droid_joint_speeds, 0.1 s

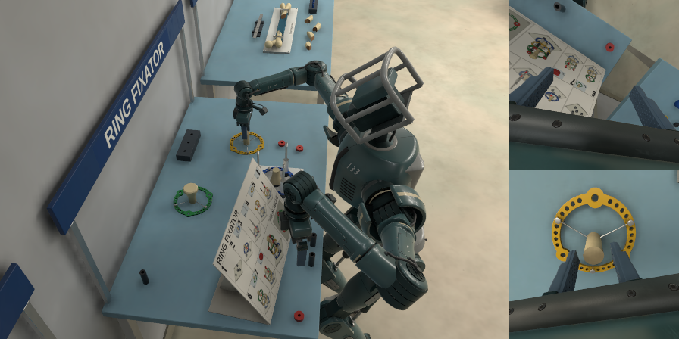R joints 102 85 -104 100 -89 88 -148, 391 -481 63, 0 0 -100, 30 95 0, 46. L joints 142 63 -106 114 -56 108 -127, 334 279 296, 0 0 -100, 0 100 0, 110. Torso joints 352. Base. Camera 503 971 1245, -7 -72 -69, -99 13 -3

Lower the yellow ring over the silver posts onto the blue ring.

[-0.08, -0.01, -0.03, 0.00, -0.02, -0.11, 0.01, 0.66, 0.00, 0.00, 0.00, 0.00, 0.00, 0.00, 0.00, 0.00, 0.000, 0.000, 0.000, 0.00]
